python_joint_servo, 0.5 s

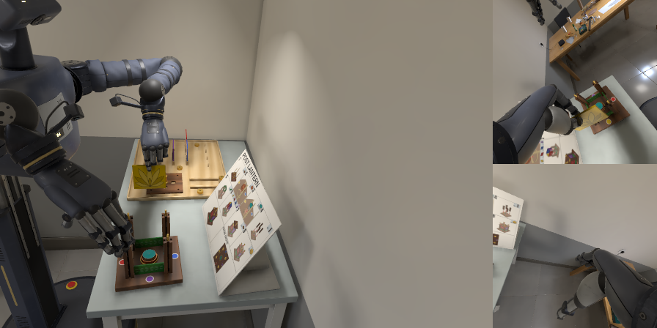R joints 95 95 -63 126 82 -90 45, 400 -421 417, 0 0 -100, 97 -26 0, 96, tips 15 -12 123, 21 106 124, 4 106 125, -13 107 122, -28 104 102. L joints 93 36 -87 127 83 -57 21, 374 -9 299, -1 0 -100, -28 96 1, 0, tips 15 -37 125, 16 -52 126, 6 -44 69, -10 -41 61, -22 -40 55. Torso joints 764. Base. Camera 614 -836 817, 5 87 -50, 99 1 11
right.servo_j([1.661, 1.656, -1.106, 2.207, 1.430, -1.569, 0.779])
right.gripper.move(0.096)
right.move_thumb(0.015, -0.012, 0.123)
right.move_index(0.021, 0.106, 0.124)
right.move_middle(0.004, 0.106, 0.125)
right.move_ring(-0.013, 0.107, 0.122)
right.move_little(-0.028, 0.104, 0.102)
left.servo_j([1.631, 0.635, -1.524, 2.224, 1.454, -0.998, 0.362])
left.gripper.move(0.000)
left.move_thumb(0.015, -0.037, 0.125)
left.move_index(0.016, -0.052, 0.126)
left.move_middle(0.006, -0.044, 0.069)
left.move_ring(-0.010, -0.041, 0.061)
left.move_little(-0.022, -0.040, 0.055)
torso.move(0.764)
base.move(0.000, 0.000, 0.000)

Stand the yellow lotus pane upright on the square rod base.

right.servo_j([1.662, 1.657, -1.105, 2.206, 1.432, -1.569, 0.779])
left.servo_j([1.520, 0.467, -1.605, 2.134, 1.228, -0.953, 0.475])
left.move_thumb(0.015, -0.044, 0.123)
left.move_index(0.016, -0.052, 0.125)
left.move_little(-0.021, -0.040, 0.055)
